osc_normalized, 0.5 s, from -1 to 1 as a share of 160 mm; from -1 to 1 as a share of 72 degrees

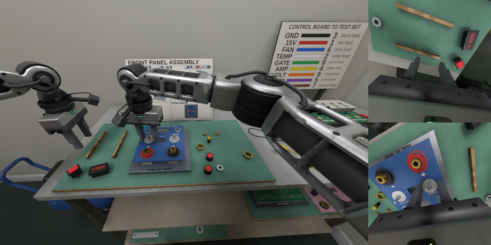R 447 107 71, 0 0 -100, 16 99 0, 36. L 441 326 80, 0 0 -100, -100 -7 0, 47. Base. Camera 127 -4 376, 80 -4 -60, -4 -100 0

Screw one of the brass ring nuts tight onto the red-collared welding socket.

[0.000, 0.000, 0.080, 0.000, 0.000, 0.000, 0.07, 0.000, 0.000, 0.000, 0.000, 0.000, 0.000, 0.14, 0.000, 0.000, 0.000]
